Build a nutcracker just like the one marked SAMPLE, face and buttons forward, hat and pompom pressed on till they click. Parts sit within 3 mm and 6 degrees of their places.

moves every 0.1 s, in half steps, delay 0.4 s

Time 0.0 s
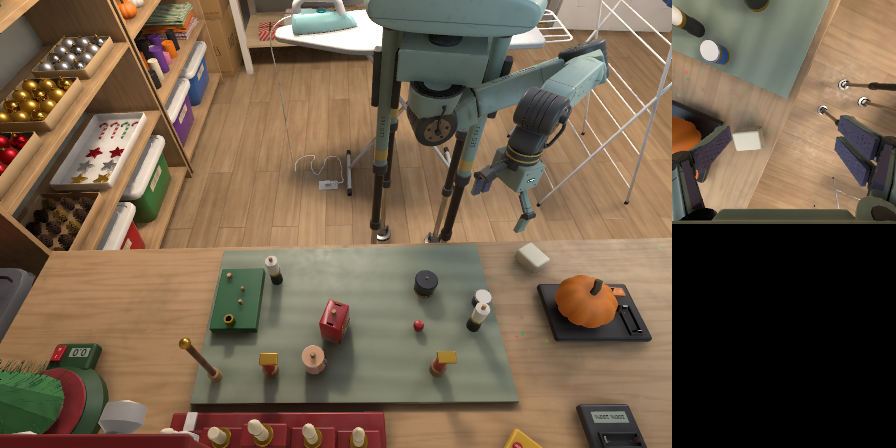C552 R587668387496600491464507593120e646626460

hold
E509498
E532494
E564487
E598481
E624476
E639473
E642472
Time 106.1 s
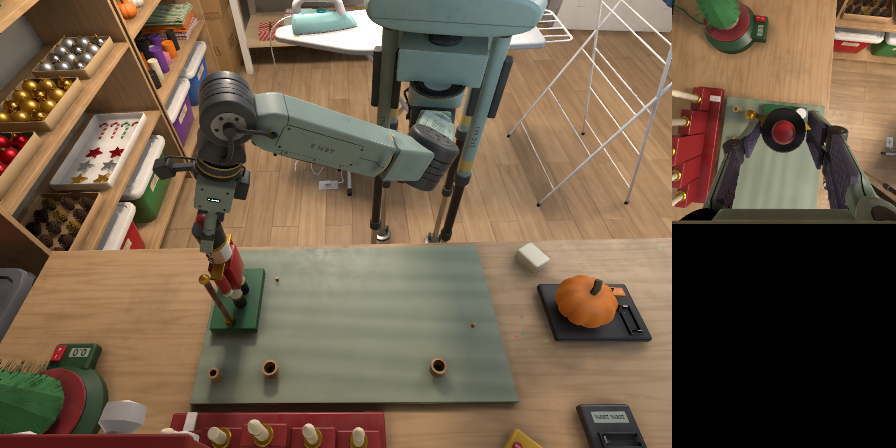C552 R444628351463593497492500600062e538619380

R554456505
R540468502
R523480502
R510490501
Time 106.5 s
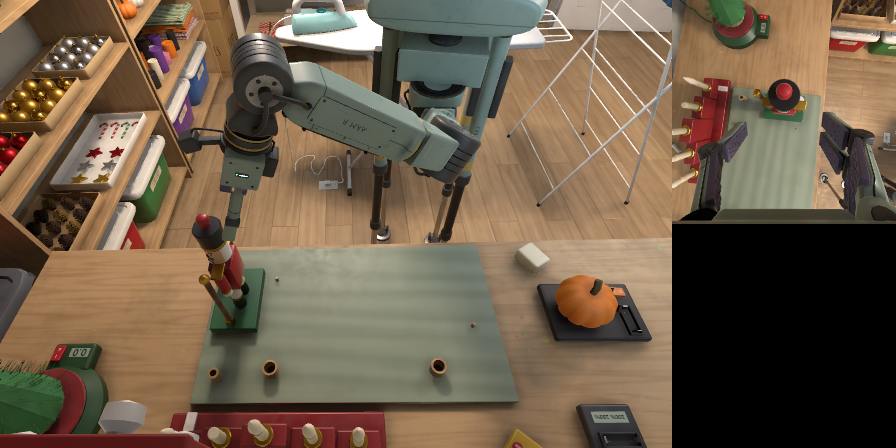C552 R457616352462593497492500600092e546615380

R503498501
hold
hold
R493498500501490502474
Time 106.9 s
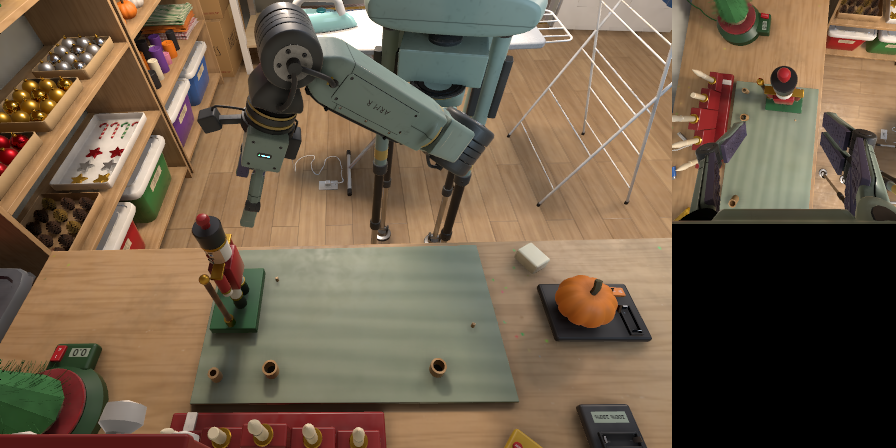C552 R464610353462593497492500600092e551612381

R483496499499480503500
R470494498498464504500
R459494496498450504500
R450492497499440506500
R447492496498438504500
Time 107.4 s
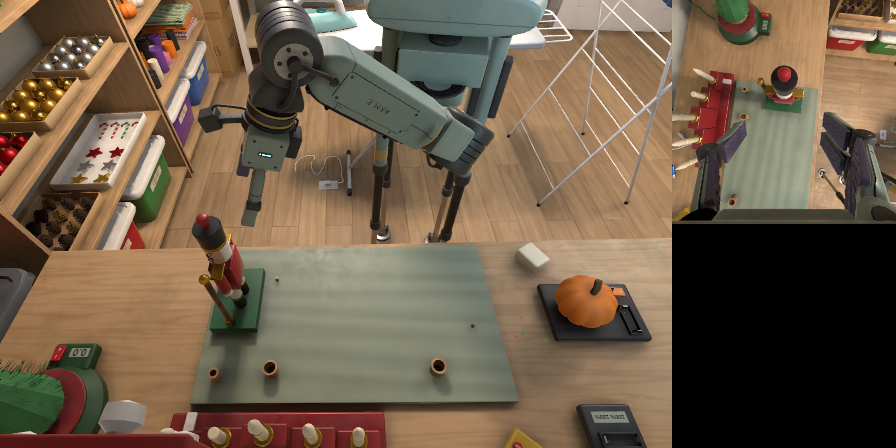C552 R464610353462593497490499599092e551612381

R447492496496436505500e442484524
R447494496496436505500e432494523
R455500496496444505500e437494525
R463504498495454503500e447492525
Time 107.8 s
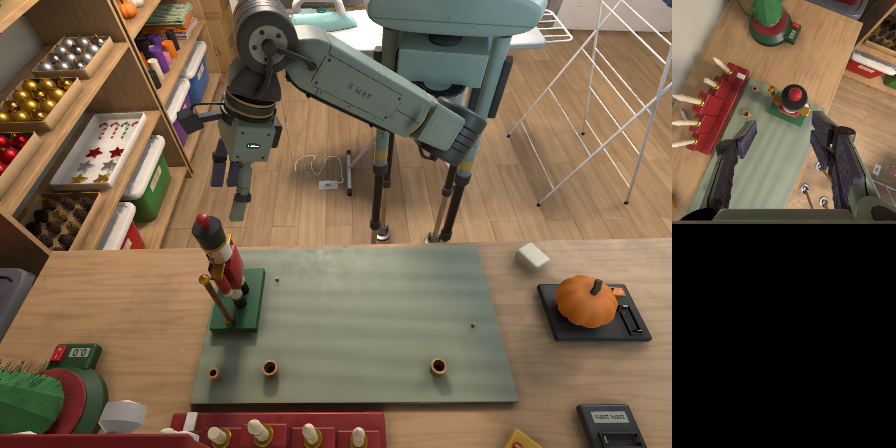C552 R456609352463591483457500590066e547608384

R477512498496470501500e470500513
R488518500498484501500
R497518499
R501510497500498500500
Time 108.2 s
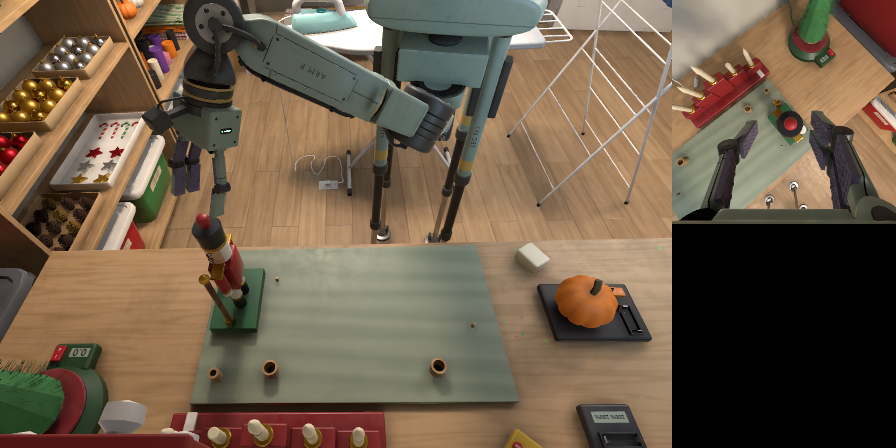C552 R445608351472590466422499562066e534605390

R500504500
hold
hold
hold
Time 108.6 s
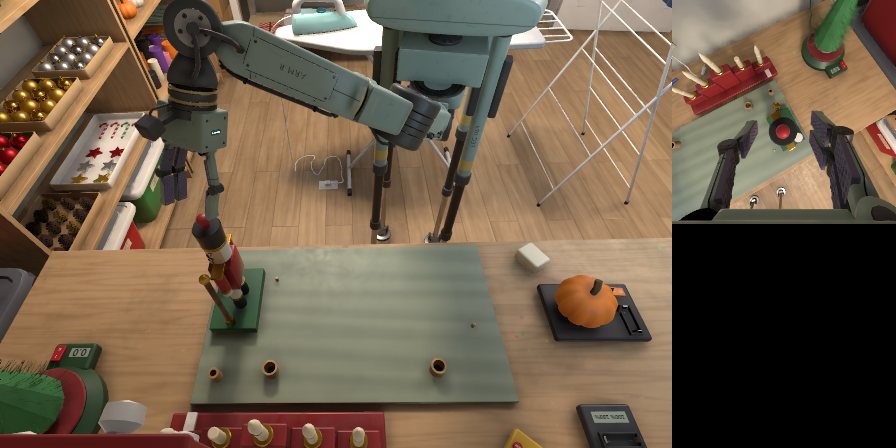C552 R442611351477589461413500550066e530605391

R500516500
R498536501
R500554500
R500562500
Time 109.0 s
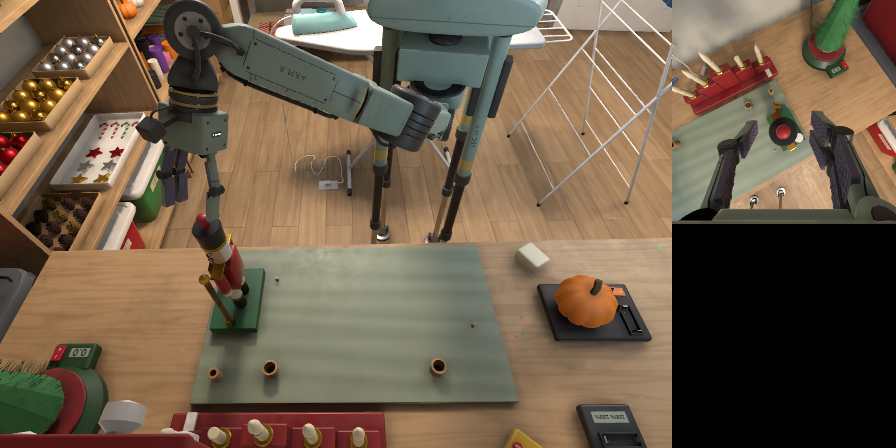C552 R442611351478589461413500550066e530606391

R500558500
R500546500
R500530500500500500500
R500514500
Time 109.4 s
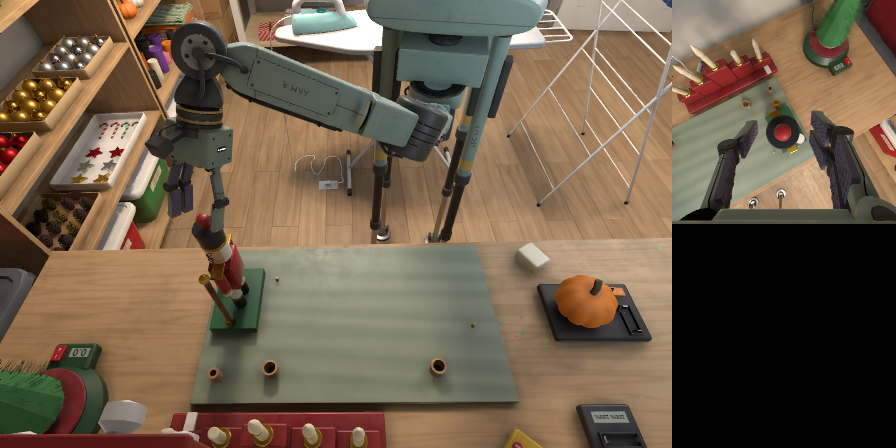C552 R442620351478589461413500550066e533609387

hold
hold
R500500500500500500470
hold
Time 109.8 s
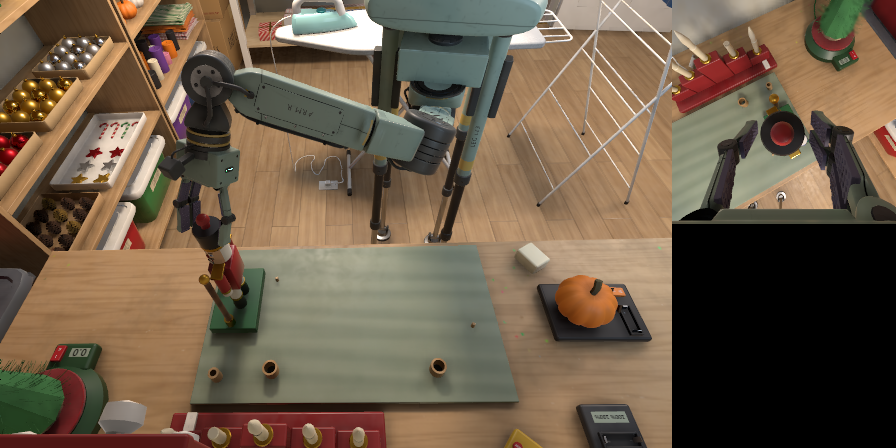C552 R442629351478589461413500550066e537613383

hold
hold
hold
hold
hold
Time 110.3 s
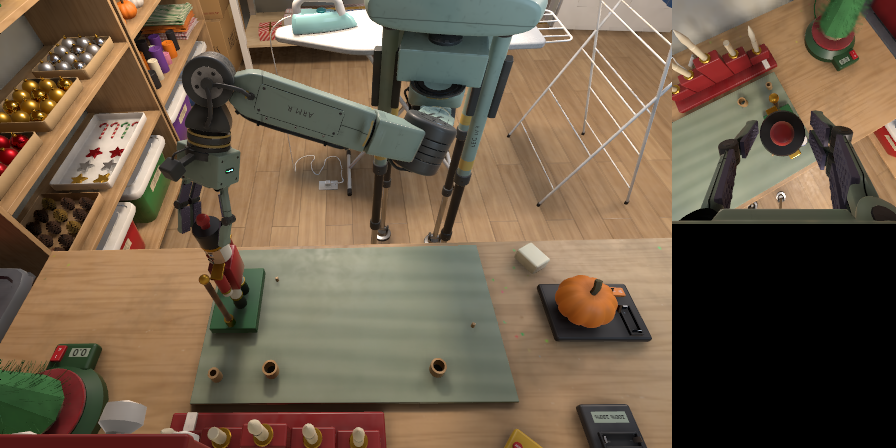C552 R442629351478589461413500550059e537613383

hold
hold
hold
R500500500500504500500
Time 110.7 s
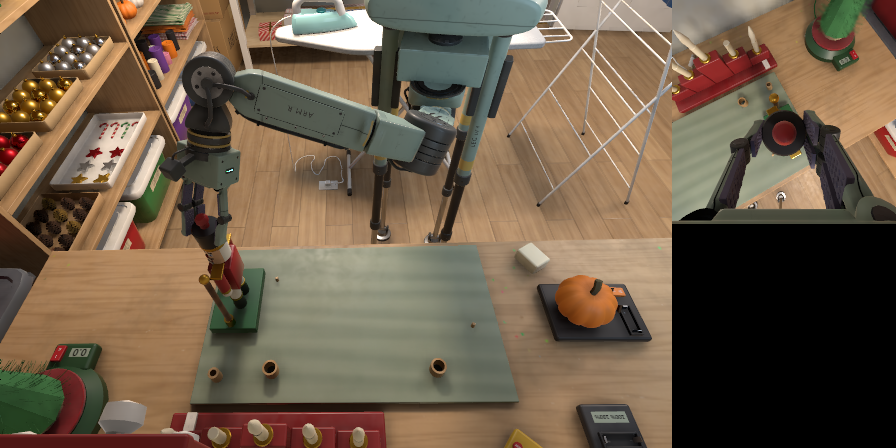C552 R442629351478589461413500550047e537613383

R500500500500508500500
R500500500500514500500
R500500500500520500500
R500500500500526500500
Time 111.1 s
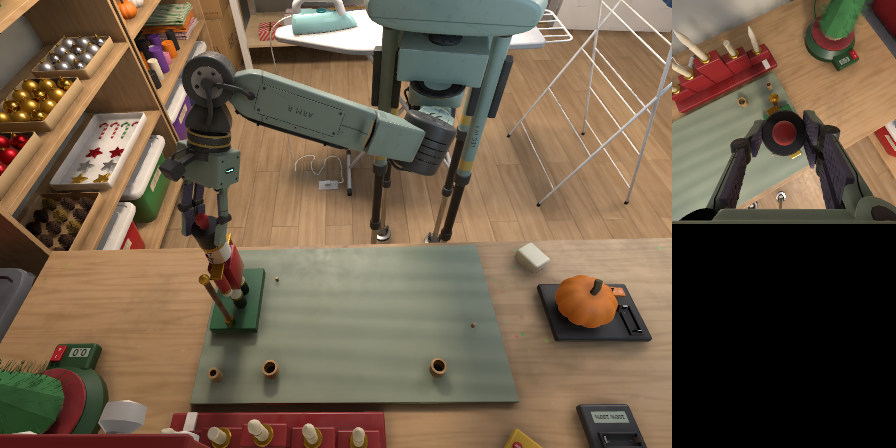C552 R442629351477589461413500550047e537613383

R500500500500530500500
R502500499500532500500
R502500499500530500500
R500500500500530500500
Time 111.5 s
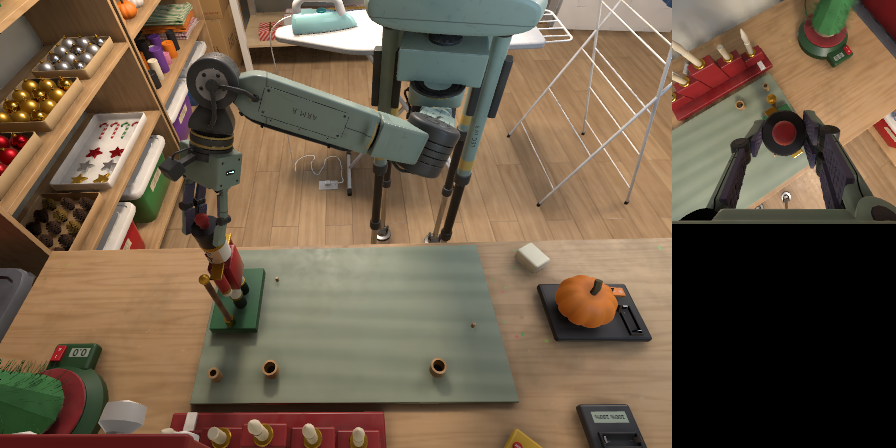C552 R442629351474589463418500558047e538614382

R500500500500532500500
R500500500500532500500
R500500500500530500500
R499500498500530500500
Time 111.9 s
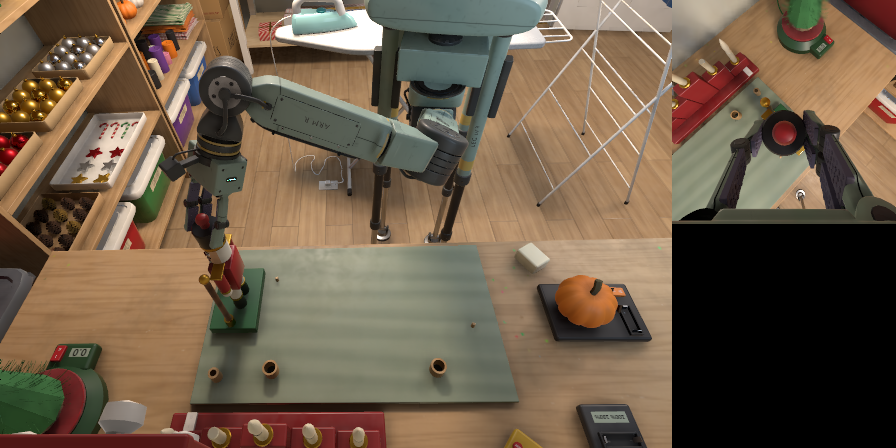C552 R442629351466589470435500576047e542618379

R499500498500532500500
R500500500500532500500
R500500500500530500500
R500500500500528500500
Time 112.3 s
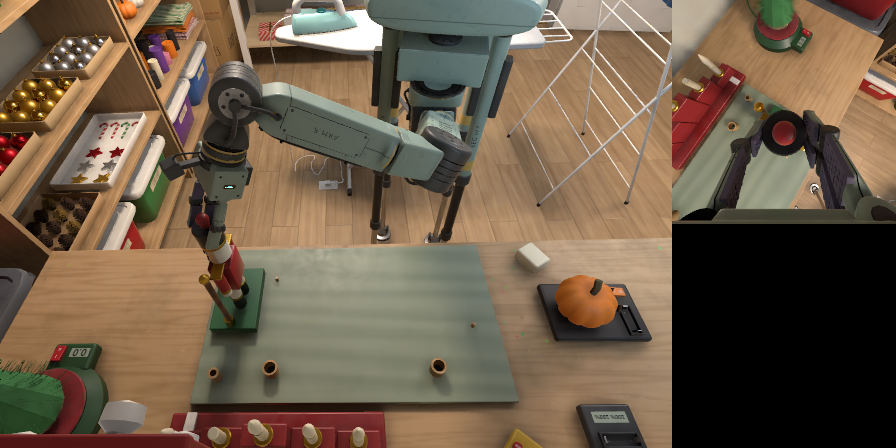C552 R442629351460589478452500588047e543620378

R500500500500526500500
R500500500500518500500
R500500500500510500500
R500500500500506500500
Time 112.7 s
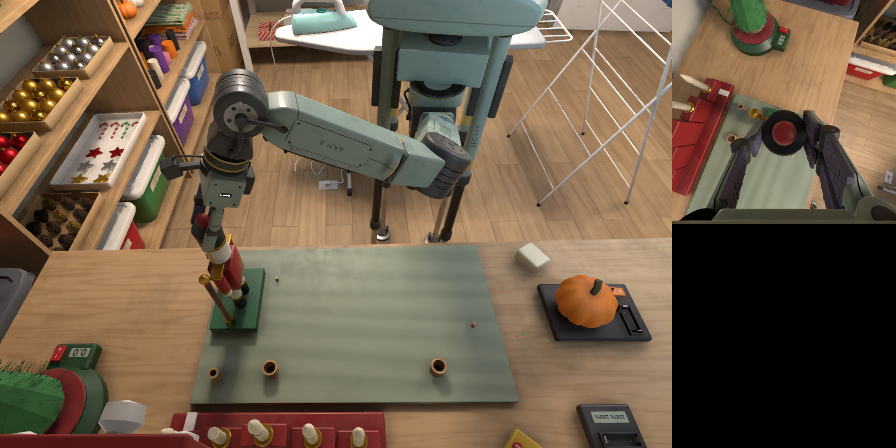C552 R442629351456589488473500596047e543622377

R500500500500504500500
hold
hold
R500500500500500500510
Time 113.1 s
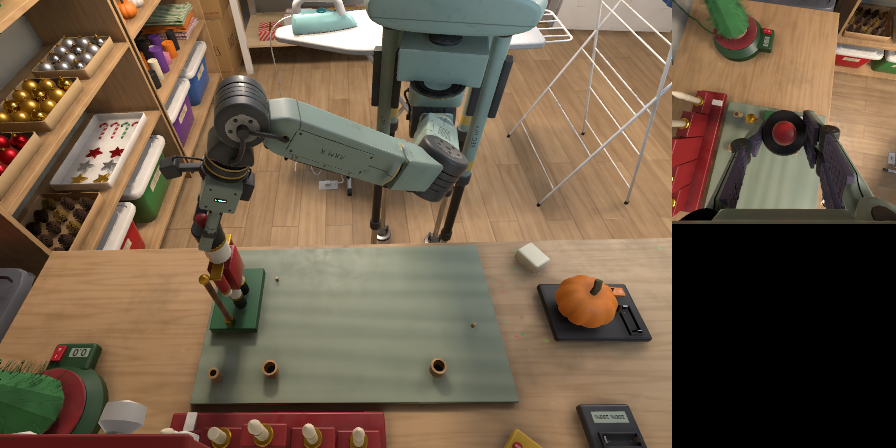C552 R442629351455589495487500599047e542623377

hold
hold
hold
hold
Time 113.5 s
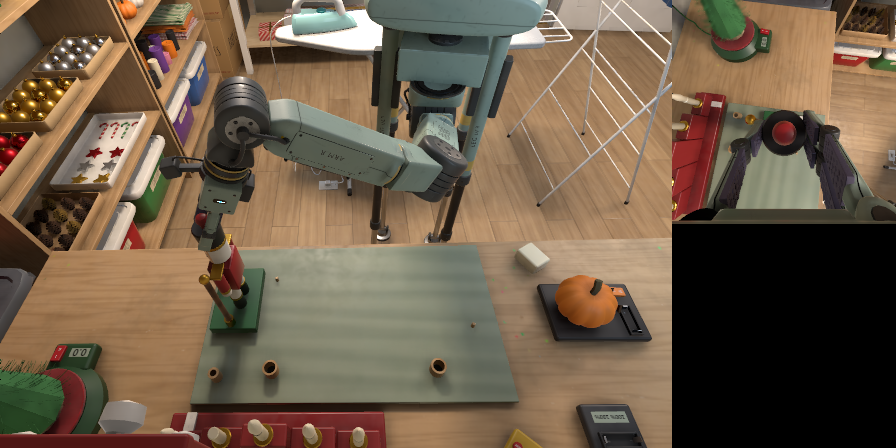C552 R442629351455589495489500599047e542624377

hold
R513490501500500500535
R528476503
R548460504
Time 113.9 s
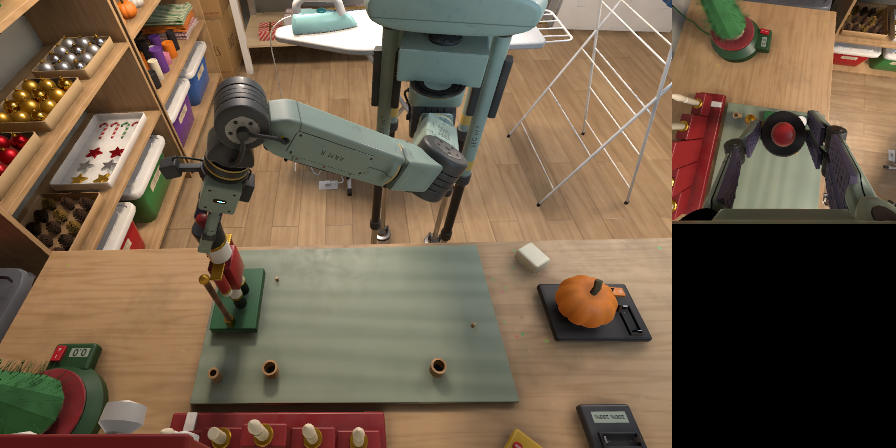C552 R442629351455589495489500599057e542624377

R560448508
R567444507e541482504
R568444508500500500500e537482505
R554454505
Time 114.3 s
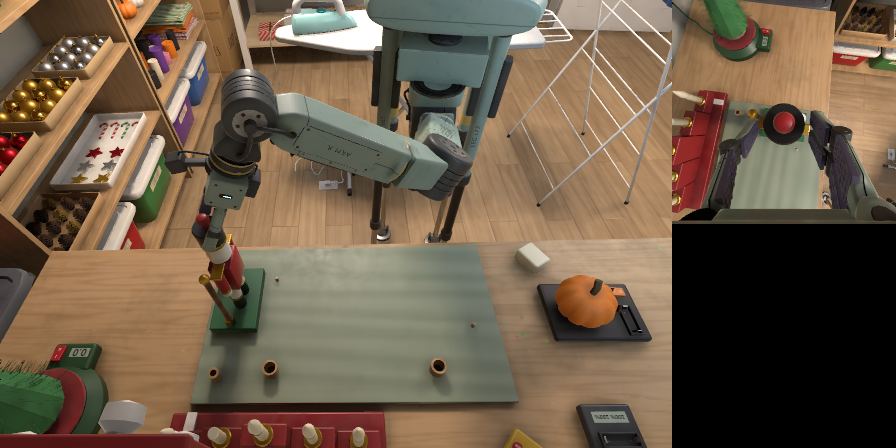C552 R448624352455589495489500599072e546621377

R538468504
R523482502
R511492502
R504498499
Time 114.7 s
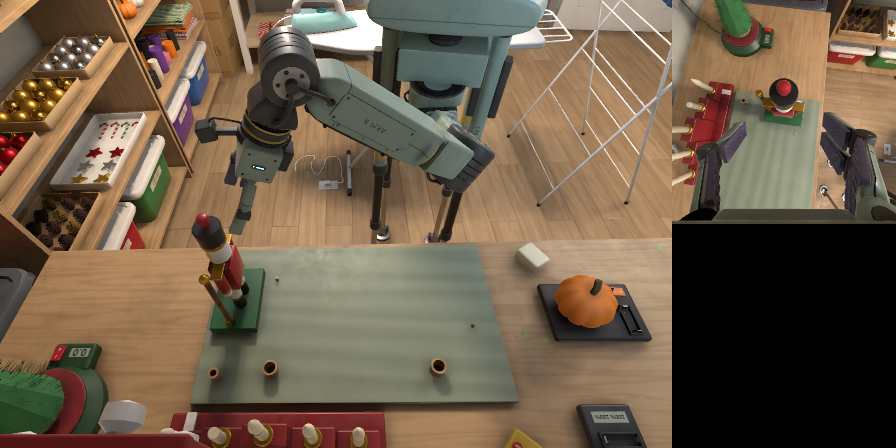C552 R461613353454589495489500599092e554617378

R502500499
hold
hold
hold
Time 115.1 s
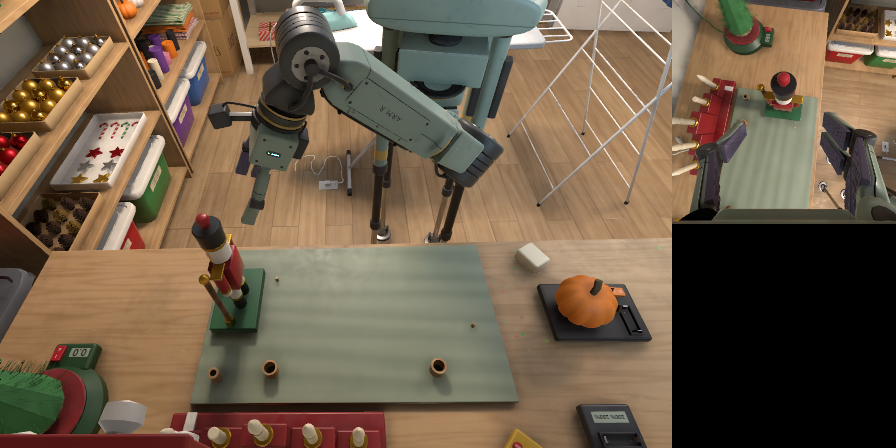C552 R464610354455589495489500599092e556616378

hold
hold
hold
hold
